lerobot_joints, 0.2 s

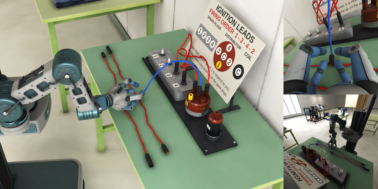R joints 83 -85 52 124 -59 -48 97, 556 67 78, 75 60 -28, 1 -43 -90, 36, tips 0 -28 157, 27 0 157, 0 28 158, -28 0 157. Torso joints 533. Base. Camera 477 -1246 1204, 6 75 -65, 100 -8 0
{"j1.pos": 83.0, "j2.pos": -85.2, "j3.pos": 51.6, "j4.pos": 124.0, "j5.pos": -59.3, "j6.pos": -48.3, "j7.pos": 96.6, "grip.pos": 23, "thumb_x.pos": 0.0, "thumb_y.pos": -27.7, "thumb_z.pos": 157.3, "index_x.pos": 27.0, "index_y.pos": 0.0, "index_z.pos": 157.2, "middle_x.pos": 0.0, "middle_y.pos": 27.7, "middle_z.pos": 157.7, "ring_x.pos": -27.6, "ring_y.pos": 0.0, "ring_z.pos": 157.1, "t1.pos": 532.7, "forward.pos": 0.0, "left.pos": 0.0, "turn_left.pos": 0.0}

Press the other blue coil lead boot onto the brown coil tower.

{"j1.pos": 75.5, "j2.pos": -77.8, "j3.pos": 51.3, "j4.pos": 120.5, "j5.pos": -55.6, "j6.pos": -42.2, "j7.pos": 104.2, "grip.pos": 23, "thumb_x.pos": 0.0, "thumb_y.pos": -26.9, "thumb_z.pos": 157.4, "index_x.pos": 27.4, "index_y.pos": 0.0, "index_z.pos": 157.3, "middle_x.pos": 0.0, "middle_y.pos": 27.6, "middle_z.pos": 157.8, "ring_x.pos": -27.7, "ring_y.pos": 0.0, "ring_z.pos": 157.1, "t1.pos": 532.6, "forward.pos": 0.0, "left.pos": 0.0, "turn_left.pos": 0.0}
